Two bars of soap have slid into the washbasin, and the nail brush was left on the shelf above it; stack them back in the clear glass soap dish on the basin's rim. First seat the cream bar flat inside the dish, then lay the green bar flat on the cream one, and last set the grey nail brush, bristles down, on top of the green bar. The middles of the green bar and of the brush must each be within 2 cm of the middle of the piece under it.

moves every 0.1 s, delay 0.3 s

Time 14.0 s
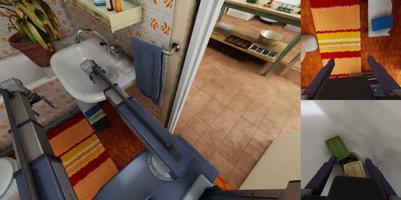C554 R401659436491576565600505508080e424612377 L327675358500600500574500567080e344612339

R498496507502520499500
R501496504501520499500
R503497502501520500500
R505497499501521500500
R507498497501521500500
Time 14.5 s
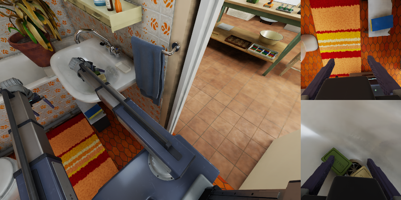C554 R399658441517574566596503472080e407612382 L327675358500600500574500567080e344612339

R508498494500521499500
R509499492499520499500
R511499489498520498500
R512499486498520498500
R512499484497520498500
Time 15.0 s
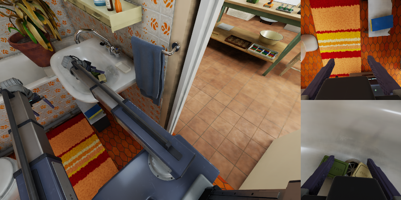C554 R403658439539573556580503440080e397612387 L327675358500600500574500567080e344612339

R512499482496520498500
R513499480495520497500
R513498479495519497500
R508498485496512498500
R504498494498505499500
